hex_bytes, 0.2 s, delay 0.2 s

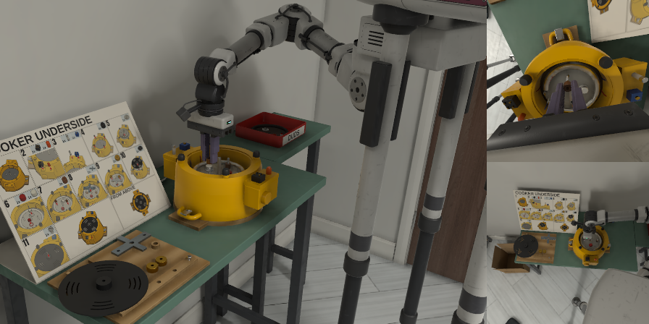R -65 536 1230, 0 100 0, -83 0 55, 15. Base. Camera 1447, 2 41 91, 100 -4 0

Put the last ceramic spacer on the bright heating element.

80080184C800800800FFF800800800
